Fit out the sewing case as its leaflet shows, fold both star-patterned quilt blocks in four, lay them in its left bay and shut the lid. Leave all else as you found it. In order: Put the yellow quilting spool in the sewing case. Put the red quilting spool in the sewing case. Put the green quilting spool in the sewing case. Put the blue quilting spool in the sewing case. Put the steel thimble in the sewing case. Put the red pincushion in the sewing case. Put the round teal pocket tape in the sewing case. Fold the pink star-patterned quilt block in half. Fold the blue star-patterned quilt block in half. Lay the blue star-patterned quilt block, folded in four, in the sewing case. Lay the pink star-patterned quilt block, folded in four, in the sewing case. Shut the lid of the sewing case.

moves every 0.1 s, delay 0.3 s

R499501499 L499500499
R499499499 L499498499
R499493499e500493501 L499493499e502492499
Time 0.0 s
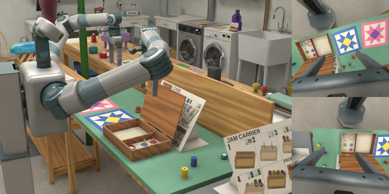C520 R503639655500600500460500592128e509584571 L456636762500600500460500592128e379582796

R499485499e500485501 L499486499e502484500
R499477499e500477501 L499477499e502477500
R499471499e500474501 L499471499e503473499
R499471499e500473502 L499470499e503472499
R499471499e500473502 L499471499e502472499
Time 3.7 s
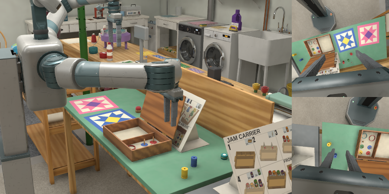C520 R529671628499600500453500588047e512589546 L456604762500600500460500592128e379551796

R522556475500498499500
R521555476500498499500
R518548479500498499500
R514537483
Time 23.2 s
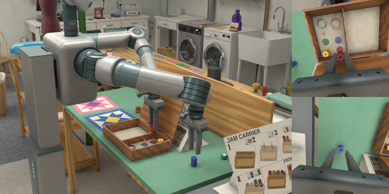C520 R558709637500600500450500587043e543606560 L510707696499600500450499586029e484596764

L499500501
hold
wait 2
L499500501
hold
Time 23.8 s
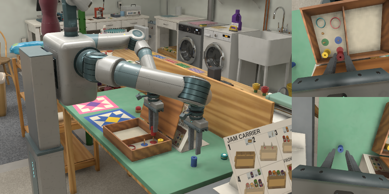C520 R558709637500600500450500587043e543606560 L510709696500600500450500586029e484599764

hold
L498507499
L498514498
L497521498
L498523499
L498523499
L499521500
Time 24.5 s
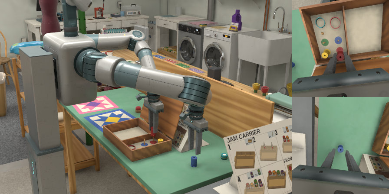C520 R558709637500600500450500587043e543606560 L510711696500600501450499586029e484600764

L499514500
hold
L499502500
hold
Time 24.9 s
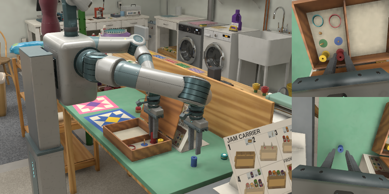C520 R558709637500600500450500587043e543606560 L510718696500600501450499586029e484606762

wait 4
L498501499
hold
hold
hold
L499501501500500500511
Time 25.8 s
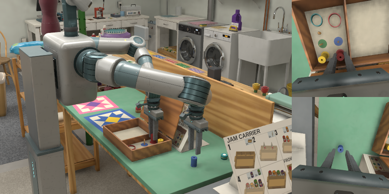C520 R558709637500600500450500587043e543606560 L510720696500600501450500586029e484608762

hold
hold
hold
L499498500
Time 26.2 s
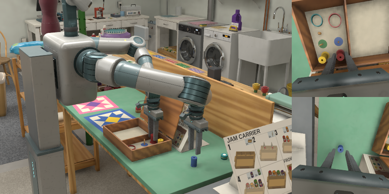C520 R558709637500600500450500587043e543606560 L510720695500600501450500586040e484608762

L499488500
L497476502e499478505
L490468514
L482468528
L472479543
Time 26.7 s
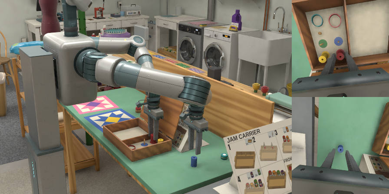C520 R558709637500600500450500587043e543606560 L510718695500600501450499586040e484607762

L467490552e469483547
L464498557e464488549
L463501557e460491549
L463501557
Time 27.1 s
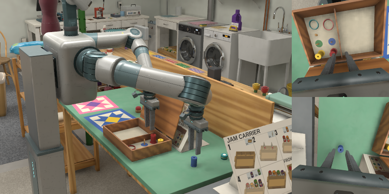C520 R558709636500600500450500587043e543606561 L503708706500600501450500586040e480597771

L463502557e447504552
L464502558e441509551
L466502559e434513551
L471501561e434508543
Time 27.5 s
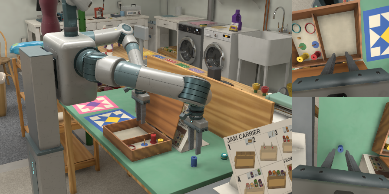C520 R558709637500600500450500587043e543606560 L491708726501600500450500586040e466594789

L478501563e434507537
L490501564e441505529
L501502565
L514502564500500500500
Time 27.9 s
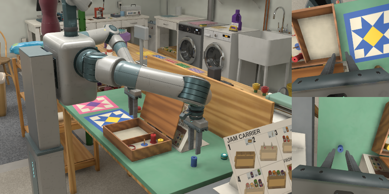C520 R558709637500600500450500587043e543606560 L480708747500600500450500586040e443598807

L525502561
L535501556
L540501553e512498496
L543501550
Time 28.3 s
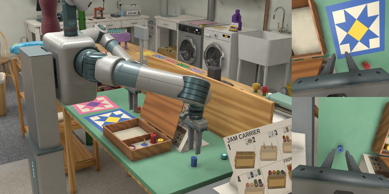C520 R558709637500600500450500587043e543606560 L481709770500600500450500586040e425599815

L544501549
L545500548
L544501548e527511488
L538501541e528509487
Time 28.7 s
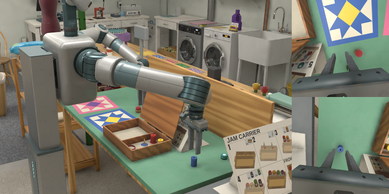C520 R558709637500600500450500587043e543606560 L496709789500600499450500586040e426598815

L530501532
L517500519
hold
hold
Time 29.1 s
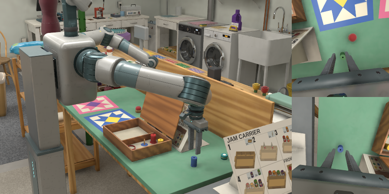C520 R558709637500600500450500587043e543606560 L511709805500600499450501586040e434602811

hold
hold
L499501500500500500500
hold
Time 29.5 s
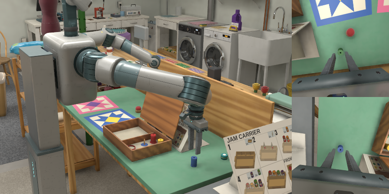C520 R558709637500600500450500587043e543606560 L514709809500600500450500586040e438603810

L499505500500500500507
L500512499
L500520499
L500527500
L499529500
L499527501
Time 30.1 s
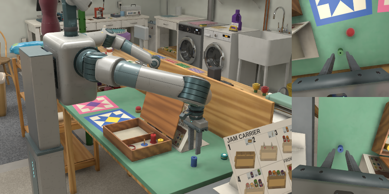C520 R558709637500600500450500587043e543606560 L514710809500600500450500586047e438604809

L499520500
L499511500
hold
hold
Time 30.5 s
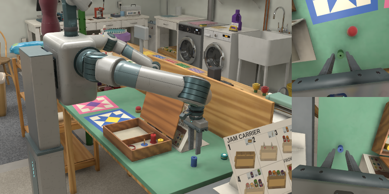C520 R558709637500600500450500587043e543606560 L514720809500600500450500587047e440610808

hold
L499501500500500500477
hold
hold
hold
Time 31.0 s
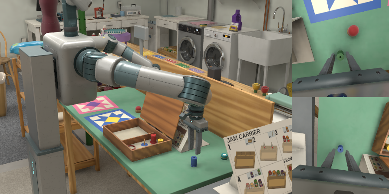C520 R558709637500600500450500587043e543606560 L514723809500600500450500587047e440612807

L499494499
L498482499500500500494e501486502
L499466499
L499450499
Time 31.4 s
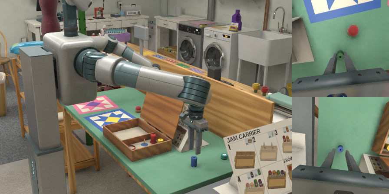C520 R558709637500600500450500587043e543606560 L514723809500600500450500587029e440612807

L495443495
Re501500502 L488443489e485463509
L478456477
L467475465
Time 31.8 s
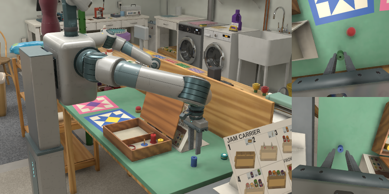C520 R558709637500600500450500587043e543606560 L514707809500600500450500586029e437602810

L459491456
L455499452e478489508
L454501451
L454501450
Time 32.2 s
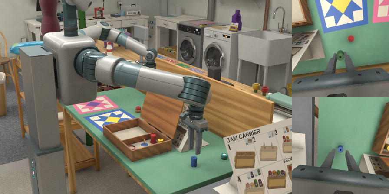C520 R558709637500600500450500587043e543606560 L506696800500600501450500587029e431594813

L456501449
L459501447
L465501444e506499498
L471501441e519500493
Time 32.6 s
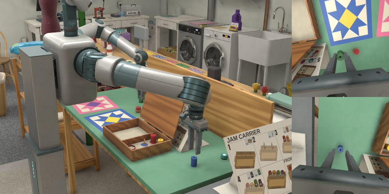C520 R558709637500600500450500587043e543607560 L490696783500600501450500586029e422590816

L480501438
L489501435
L499502434
L509501435e558507471
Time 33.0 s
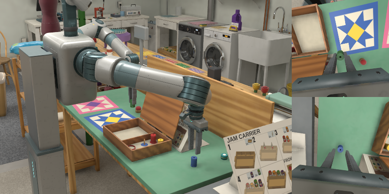C520 R558709637500600500450500587043e543606560 L479695763500600500450500586029e423590816

L516501436e561506465
L521501437500499500500e561505461
L524501438e559507456
L525501439e554506456
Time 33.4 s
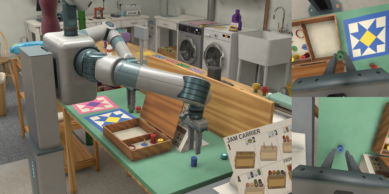C520 R558709637500600500450500587043e543606561 L479696740500600500450499586029e439593809

L525500439
R499501500 L525501439
L525501439
Re501500501 L525501440e538507449
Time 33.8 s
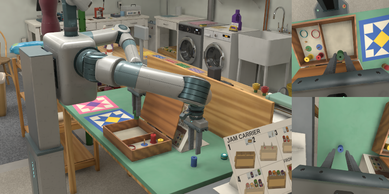C520 R558709637500600500450500587043e543606560 L488696718499600501449499586029e461595794

L525500440e535506447
L524501440e532505445
L523507442
L521520447
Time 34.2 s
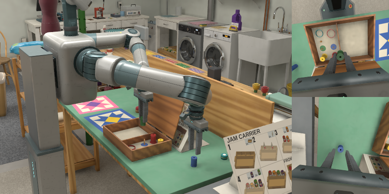C520 R558709637500600500450500587043e543606561 L497696697499600501449499586029e477599775

L516530460
L509535477
L503529491
L499518498
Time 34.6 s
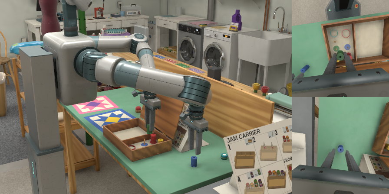C520 R558709636500600500450500587043e543606561 L506700677499600501449499586029e488602756

L499507500
hold
hold
L498507501
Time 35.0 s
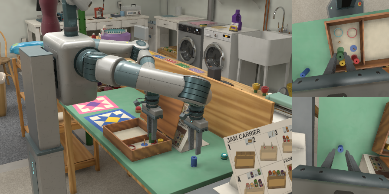C520 R558709637500600500450500587043e544606561 L507709673499600500449499586029e489611749

L497514502
L497521502e499510499
L498523502
L498523501
L498520500
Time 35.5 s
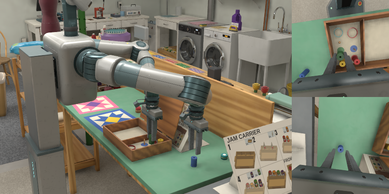C520 R558709637500600500450500587043e543606561 L507711673499600500449499586029e489612749

L499514500
hold
L499502501
hold
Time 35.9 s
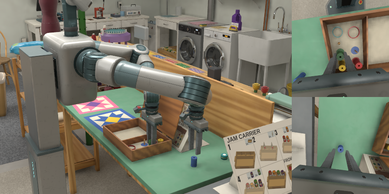C520 R558709637500600500450500587043e543606561 L507718673499600500449499586029e489617748

hold
hold
R499500500500500500504 L499500500500500500514
hold
hold
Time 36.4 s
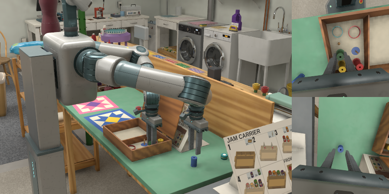C520 R558709637500600500450500587043e543606561 L507720673500600500449499586029e489618748

hold
L498499501
R499500502 L498490501
R499499503500499500500 L497479504
R499499503 L494467514
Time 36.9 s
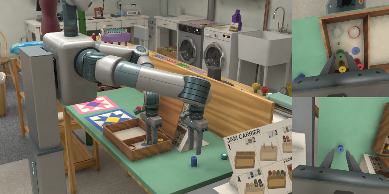C520 R558709636500600500450500587047e543606561 L507720673499600500449499586043e489618748

L488463527e493469530
L483468541e486469543
L479478550e480474549
L477486555
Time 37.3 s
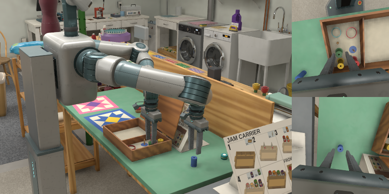C520 R558709637500600500449500586047e544606561 L506712676500600500449499586043e488614750

L476489557500501500500
L476489557
L476490557e463482552
L477490557e461481549
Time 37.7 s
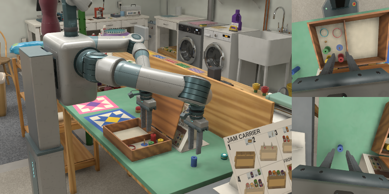C520 R558709637500600500449500586047e544606561 L499704693500600500449500586043e482605767

L476490557e457483547
L476490557e454483545
L477491556e452485542
L480492547e457484535
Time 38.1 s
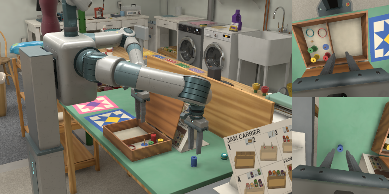C520 R558709637500600500449500586047e544606561 L491700713500600500450500587043e469599785

L484494536
L490497521
hold
R499501500
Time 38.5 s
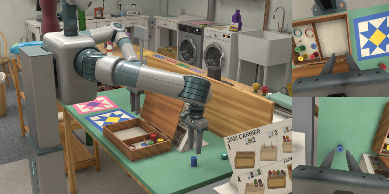C520 R558709637500600500449500586047e544606561 L484696732500600500450501587043e453594800

hold
hold
hold
hold
